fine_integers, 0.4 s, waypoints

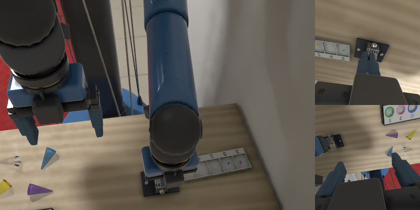R 534 -6 1034, 0 0 -100, 0 -100 0, 94. L 553 160 858, -17 -1 -99, 5 -100 0, 2. Camera 842 97 1445, -63 10 -77, 15 99 0
53410,-563,103373,-31409,13,43,9400,55252,16023,85844,31243,776,-2627,224

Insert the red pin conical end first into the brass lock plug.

53320,-568,103420,-31408,12,19,9400,55362,15005,85574,31290,96,-2789,393
